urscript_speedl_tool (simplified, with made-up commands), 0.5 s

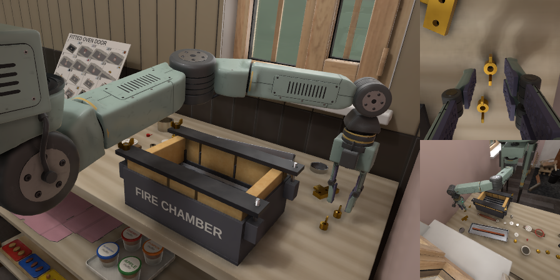R 332 412 631, 0 100 0, 81 0 -59, 32. Base. Camera 463, 2 41 91, 100 -6 0

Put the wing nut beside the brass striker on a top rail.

speedl(in_tool([0.001, 0.000, 0.050, 0.00, 0.00, 0.02]), a=5)
rq_move(187)
set_base([0.000, 0.000, 0.000])
